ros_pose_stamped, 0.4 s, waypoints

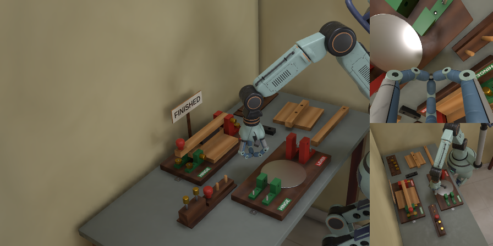R 424 233 107, 0 0 -100, 100 -5 0, 10, tips 0 -13 133, 11 6 133, -11 6 133. Base. Camera 45 1612 1150, 36 -77 -52, -92 -37 -9
pose: {position: {x: 0.4239, y: 0.2326, z: 0.1071}, orientation: {x: 0.724, y: 0.690, z: 0.000, w: 0.002}}
gripper: {position: 0.0096}
thumb: {thumb_x: 0.0000, thumb_y: -0.0130, thumb_z: 0.1326}
index: {index_x: 0.0108, index_y: 0.0059, index_z: 0.1332}
middle: {middle_x: -0.0114, middle_y: 0.0063, middle_z: 0.1331}
base: {forward: 0.0000, left: 0.0000, turn_left: 0.000}

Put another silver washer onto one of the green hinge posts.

pose: {position: {x: 0.3862, y: 0.3605, z: 0.0955}, orientation: {x: 0.701, y: 0.713, z: 0.002, w: 0.000}}
gripper: {position: 0.0000}
thumb: {thumb_x: 0.0000, thumb_y: -0.0097, thumb_z: 0.1304}
index: {index_x: 0.0058, index_y: 0.0031, index_z: 0.1298}
middle: {middle_x: -0.0065, middle_y: 0.0035, middle_z: 0.1296}
base: {forward: 0.0000, left: -0.0001, turn_left: 0.000}
